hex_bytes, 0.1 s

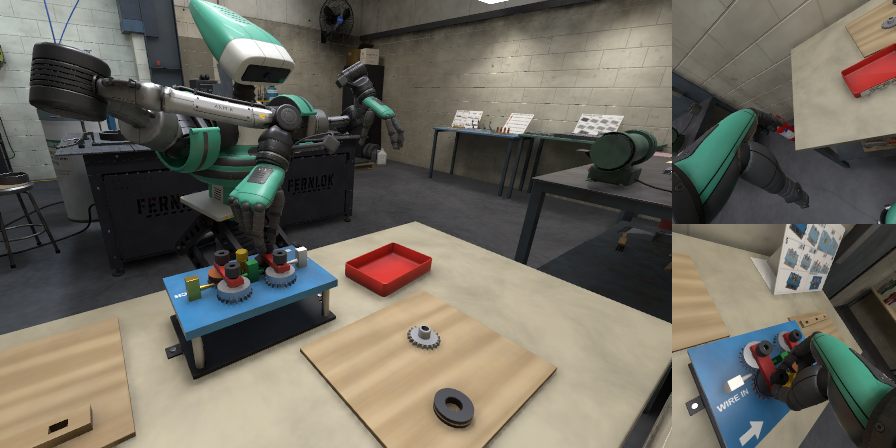R -118 247 528, 0 100 1, -36 1 -93, 8, tips 15 30 125, 17 62 126, 6 44 64, -10 41 57, -21 41 52. L 134 131 1017, 1 100 0, -83 1 55, 96, tips 15 12 123, 21 -106 124, 4 -106 125, -13 -107 122, -28 -104 102. Base. Camera 383, 1 36 93, 100 -3 0

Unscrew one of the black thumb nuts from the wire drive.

80080080080581355DFFF800800800800800800800800800800800800800800800800800800800800800000800800800800800800800800800800800800800800800800800800
